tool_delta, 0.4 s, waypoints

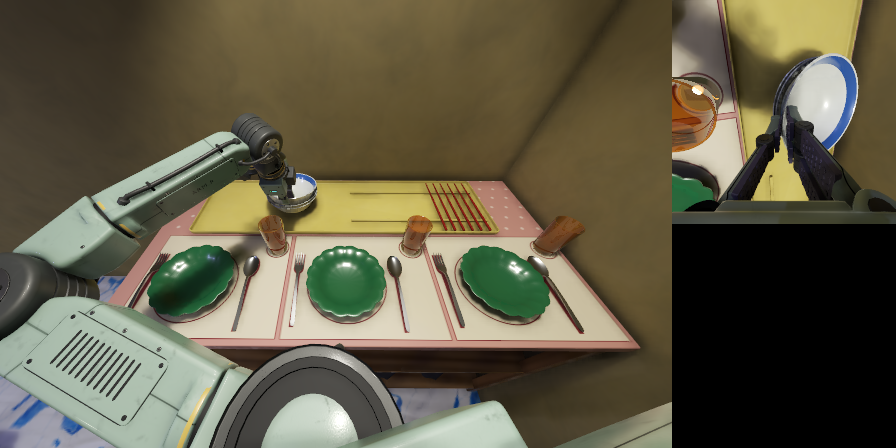R -145 421 496, 0 92 40, 1 -40 92, 6. Base. Head -14 47. Camera 533, 0 73 68, 100 0 0

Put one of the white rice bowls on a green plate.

R500509480484499500494 B500500500 E500500
